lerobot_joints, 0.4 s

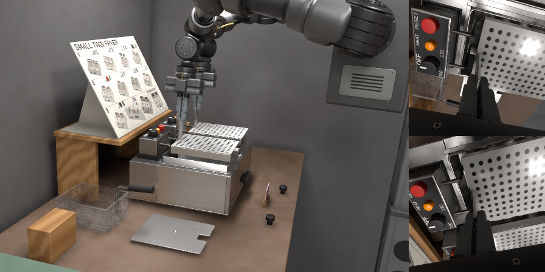R joints 98 13 -114 76 -60 20 58, 596 -99 1043, -4 20 -98, -99 -15 1, 3. L joints 104 -7 -127 71 -69 24 -96, 569 77 1047, -4 20 -98, -99 -15 0, 3. Torso joints 868. Base. Camera 0 1235 1378, 37 -88 -29, -91 -40 6
{"right_j1.pos": 97.8, "right_j2.pos": 13.2, "right_j3.pos": -113.9, "right_j4.pos": 75.9, "right_j5.pos": -60.4, "right_j6.pos": 19.8, "right_j7.pos": 57.6, "right_grip.pos": 3, "left_j1.pos": 103.8, "left_j2.pos": -6.9, "left_j3.pos": -127.4, "left_j4.pos": 71.4, "left_j5.pos": -69.3, "left_j6.pos": 24.4, "left_j7.pos": -95.7, "left_grip.pos": 3, "t1.pos": 868.2, "forward.pos": 0.0, "left.pos": 0.0, "turn_left.pos": 0.0}

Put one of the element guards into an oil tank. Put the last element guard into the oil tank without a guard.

{"right_j1.pos": 94.1, "right_j2.pos": 11.7, "right_j3.pos": -115.3, "right_j4.pos": 71.6, "right_j5.pos": -58.5, "right_j6.pos": 19.0, "right_j7.pos": 55.2, "right_grip.pos": 0, "left_j1.pos": 99.6, "left_j2.pos": -8.8, "left_j3.pos": -130.3, "left_j4.pos": 65.9, "left_j5.pos": -67.9, "left_j6.pos": 24.4, "left_j7.pos": -97.9, "left_grip.pos": 0, "t1.pos": 868.2, "forward.pos": 0.1, "left.pos": 0.0, "turn_left.pos": 0.0}
